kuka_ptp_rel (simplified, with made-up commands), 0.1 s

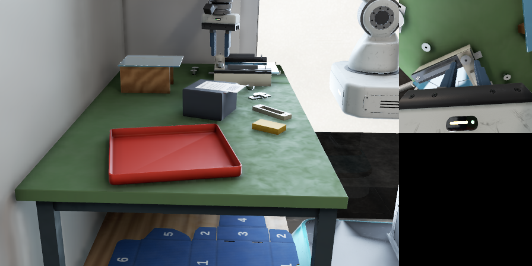R joints 6 24 115 0 41 100, 526 -46 107, -1 0 -100, 96 -27 -1, 33. Torso joints 484. Base. Camera 428 1509 402, 10 -93 -34, -99 -11 0

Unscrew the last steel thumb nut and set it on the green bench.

PTP_REL {A1 -0.02, A2 -0.07, A3 0.10, A4 -0.03, A5 -0.07, A6 0.61}
